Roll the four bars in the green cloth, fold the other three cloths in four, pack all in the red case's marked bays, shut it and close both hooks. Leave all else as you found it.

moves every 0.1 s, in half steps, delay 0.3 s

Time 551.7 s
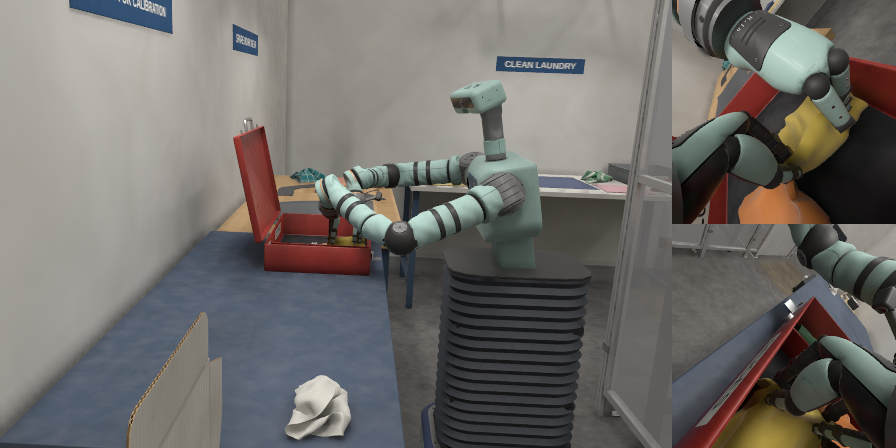C514 R521625709500600500497500400000t511527605i518538604m503541605e552585798 L501625709500600501497501400000t513471605i517458605m504459605e547603637

R502508488 L502508488
R502506488 L502506488
R503504490 L501504491
hold
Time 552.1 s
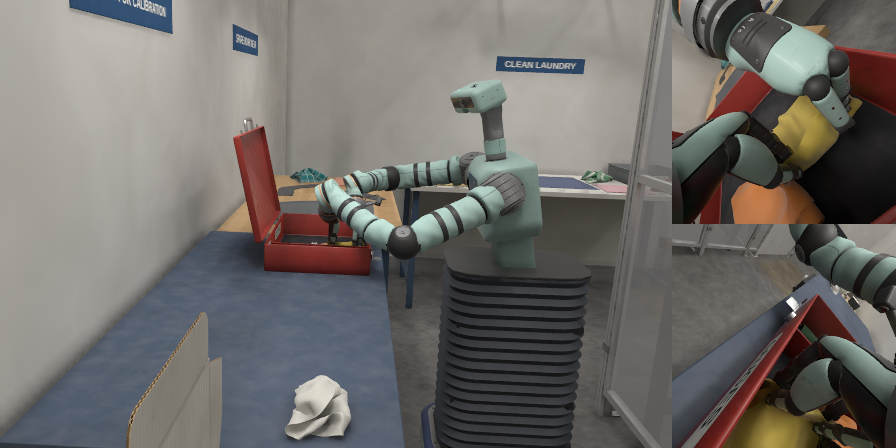C514 R521628706500600500497500400000t511527605i518538604m503541605e551587794 L501628706500600500497500400000t513471605i517458605m504459605e549605635

hold
hold
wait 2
R503498503
hold
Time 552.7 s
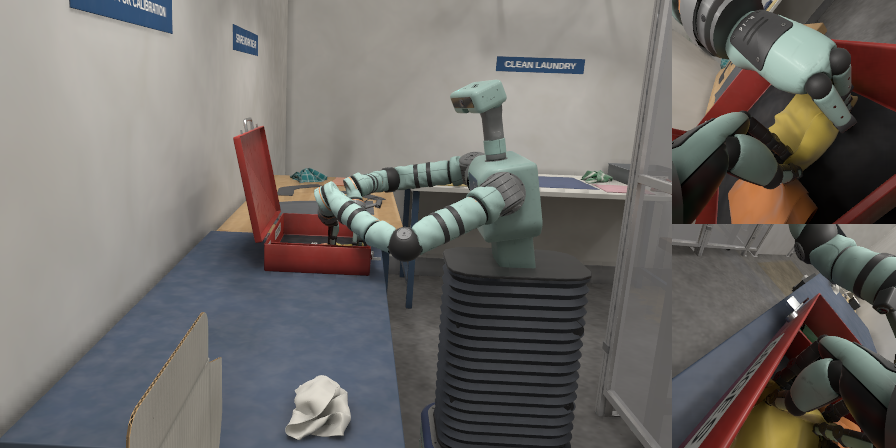C514 R521629704500600500497500400000t511527605i518538604m503541605e551588792 L501629704500600500497500400000t513471605i517458605m504459605e550606634

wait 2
Rt502512497i499496498m501499499 Lt501488497i500506498m500502499
Rt502503498i500507501m500507500 Lt501498498i501495500m499493500
Rt501494500i500519502m500515501 Lt500508499i501484500m499485500
Rt501490500i500523501m500518500 Lt500512499i501481500m500482500
Rt501489500i500520499m500515500 Lt500513500i500483499m500486500
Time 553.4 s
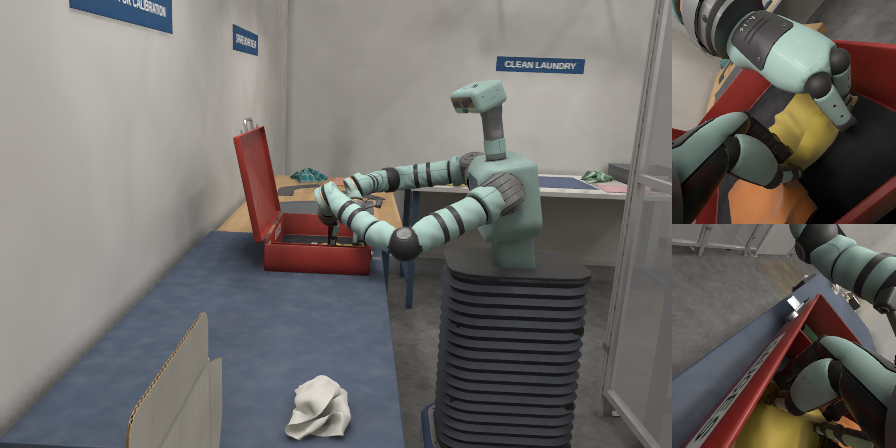C514 R521629704500600500497500400000t511527605i518538604m503541605e551588793 L501629704500600500497500400000t513471605i517458605m504458605e550606634

Rt500494500i500511499m500508500 Lt500507500i500491499
Ri500504500
hold
hold
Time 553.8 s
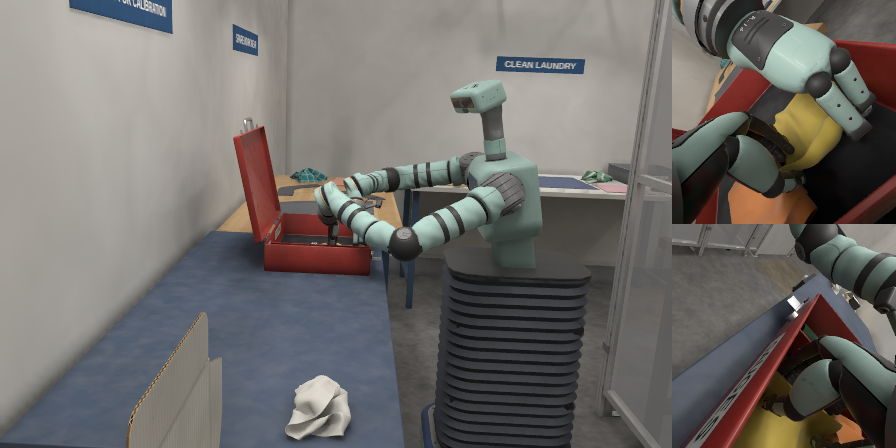C514 R521629704500600500497500400026t513519604i517558605m503559605e551588793 L501629704500600500497500400026t513480604i518442606m503441605e550606634

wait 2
R501486502 L504486500
R503472501 L504472500
R503462501 L502462499
R503458501t500499500m500501500 L502458499i500499500m500499500
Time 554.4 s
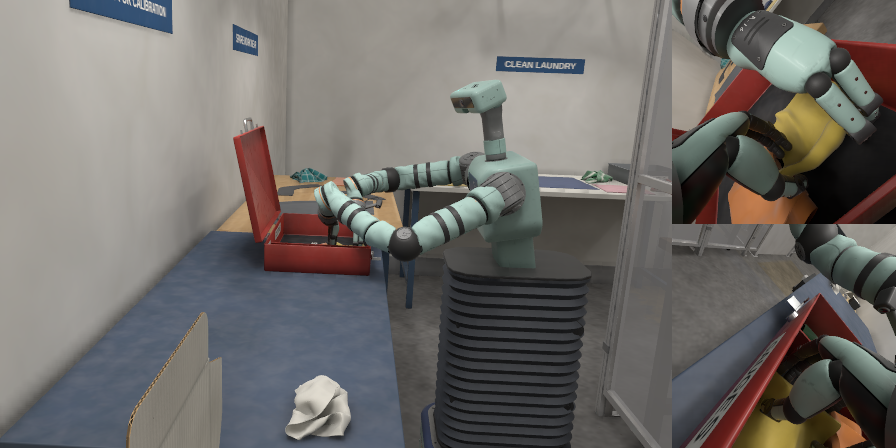C514 R521629704500600500497500400032t512517604i518562605m503562605e551588793 L501629704500600500497500400032t513483604i518438605m503438605e550606634

R503456501 L502456499
R502454499 L503456501t500501500
R502458499 L502460499
R503466501i500501500 L502464499m500499500
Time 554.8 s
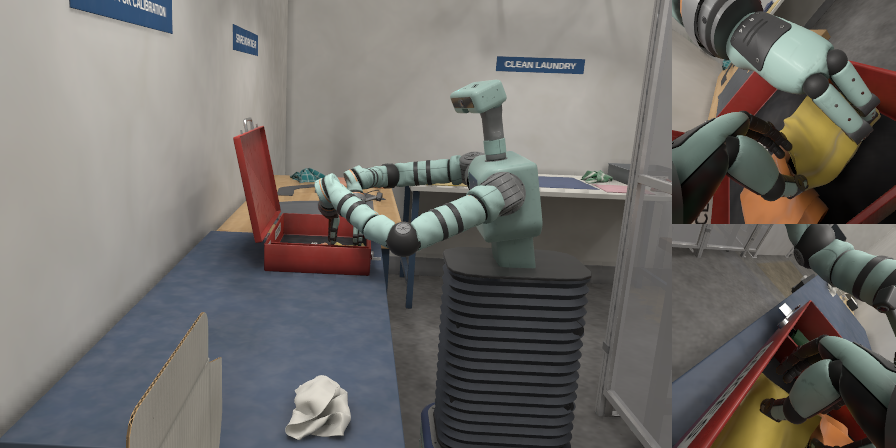C514 R521623704500600500497500400032t512517604i518562605m503562605e551584793 L501622704500600500497500400032t513483604i518438605m503438605e548602634

R502472506500502500500 L503470497500498500500
R501474508500506500500t500499500m500501500 L502474495500494500500i500499500
R499476513500512500500 L503476492500490500500
R499478520500516500500t500498500i500501500m500501500 L504478488500484500500t500501500i500499500m500499500
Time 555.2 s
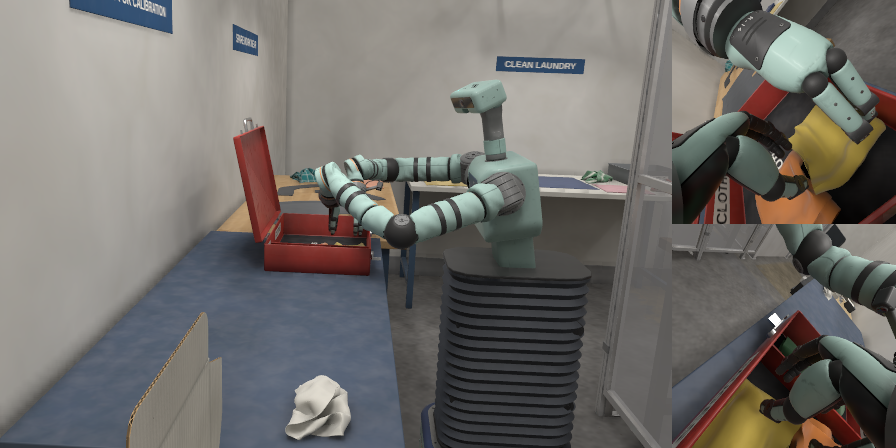C514 R521614704500600500497500400034t512516604i518562605m503563606e550579793 L501614704500600500497500400034t513484604i518438605m503437605e547597633

R498478527500522500500 L502480484500480500500i500499500
R495480530500526500500i500501500m500501500 L503480480500478500500t500502500i500499500m500499500
R494482535500528500500i500501500 L504480477500474500500
R493482537500532500500t500499500i500501500m500501500 L503482475500470500500i500499500m500499500
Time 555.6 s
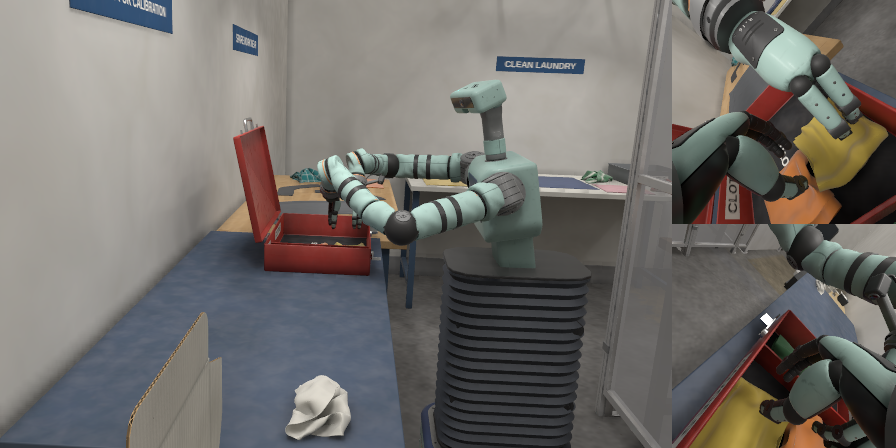C514 R520610707500600500489500401035t512515604i518563605m503563606e551575796 L501610702500600500505500400035t513484604i518437605m503437605e547594630

R494482539500534500500i500501500 L502482473500468500500i500499500
R493482542500536500500t501498500i500502500m500502500 L501482471500468500500t500502500i500498500m500499500e512494476
R494482543500536500500i500501500 L502484473500466500500m500499500e512494476
R492484544500538500500i500501500e518470529 L501484471500464500500m500499500e512490476
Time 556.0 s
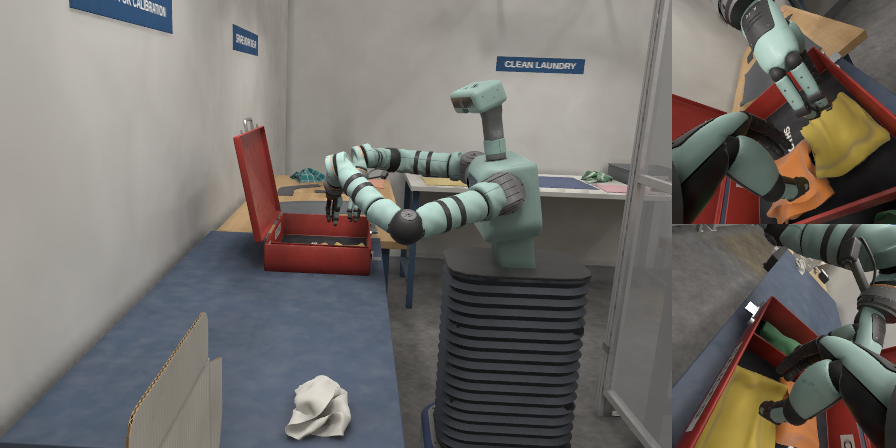C514 R518606714500600500467500405037t512514604i518564605m503564606e553571803 L501606697500600500525500403037t513486604i518436605m503436605e549592624

R492486544500538500500t500499500i500501500 L503484471500466500500m500499500
R494486543500536500500m500501500 L503484471500468500500i500499500m500499500
R495486541502534499500i500501500 L502488473499468498500m500499500
R493486537502532499500t500499500i500501500 L501488476499470498500t500501500i500499500m500499500
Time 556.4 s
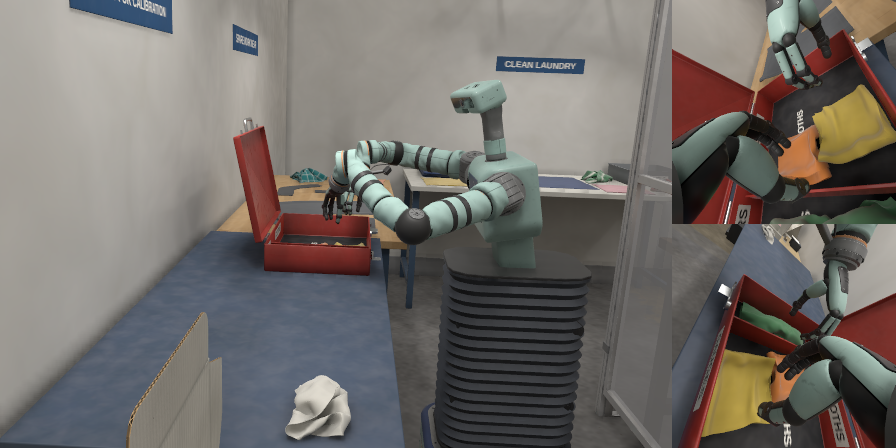C514 R516603724500600500442500418041t513513604i518566605m503566606e557565811 L501603690500600500549500413040t512487604i518434605m503434605e553590617

R494488533501530502500 L502488478500472500500
R496488532501528502500t500499500i500501500 L503488480498476501500i500499500m500499500
R498488527500522500500 L504488483498480501500
R497490520500518500500 L504490488500484500500
